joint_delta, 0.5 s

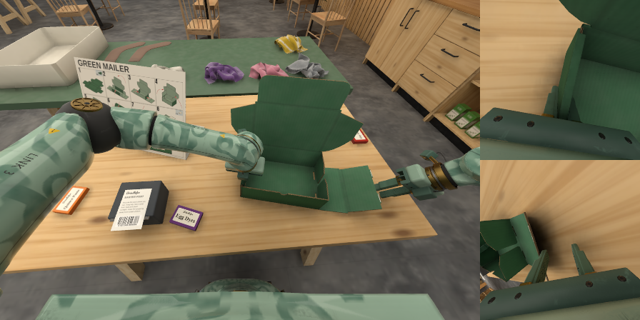R joints 91 86 -112 94 140 -60 14, 405 -439 38, 14 50 -86, -14 -85 -51, 45. L joints 90 8 -110 93 81 -79 109, 487 -21 21, 32 -5 -94, -17 -99 -1, 9. Torso joints 284. Base. Head 0 53. Camera 159 -1 531, 60 0 -80, 0 -100 0

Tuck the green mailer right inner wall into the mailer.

R524547556608492512566501 L487497491493471509510499 B500500500 E499500
